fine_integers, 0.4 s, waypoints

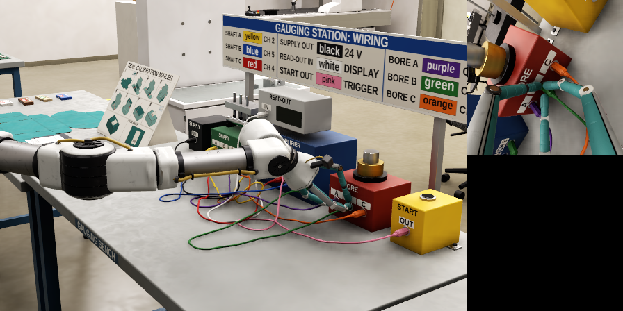R 903 -487 900, 77 9 -63, -62 -8 -78, 11, tips 0 -14 199, 8 -2 199, -13 6 199. Base. Camera 98 -1719 1447, 38 88 -28, 92 -40 -1
90348,-48718,90008,-17750,15690,-7555,1134,0,-1391,19939,774,-206,19939,-1280,635,19928,0,0,0

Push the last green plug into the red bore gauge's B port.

90344,-48603,89846,-17782,15694,-7522,6316,0,-4181,19924,3575,2265,19898,-3094,1766,19932,1,6,2
